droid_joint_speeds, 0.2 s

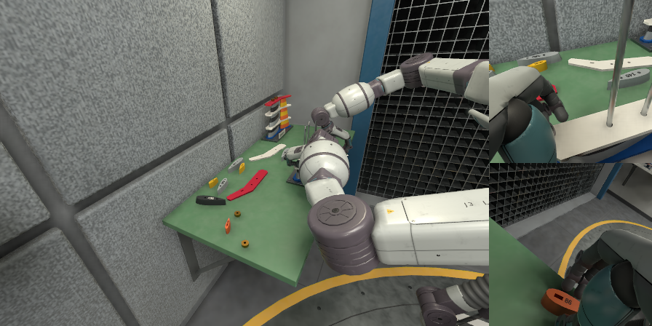R joints 116 83 -118 93 88 -102 -169, 434 -703 829, -1 -13 -99, -100 -3 1, 33, tips 21 31 153, 33 85 154, 9 84 154. L joints 94 1 -90 92 34 -61 94, 628 -399 882, -11 -43 -89, -97 25 0, 35, tips 24 -20 140, 24 -96 141, 8 -55 92. Torso joints 456. Base. Camera 587 525 1422, 28 -83 -49, -96 -28 -8

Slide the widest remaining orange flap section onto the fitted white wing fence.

[-0.04, -0.03, -0.01, -0.03, 0.01, 0.05, 0.00, 0.80, 0.000, 0.025, 0.000, 0.000, -0.021, 0.000, 0.000, -0.021, 0.000, 0.00, 0.00, 0.00, 0.00, 0.00, 0.00, 0.00, 0.71, 0.000, 0.000, 0.000, 0.000, 0.000, 0.000, 0.000, 0.000, 0.000, 0.000, 0.000, 0.000, 0.00]
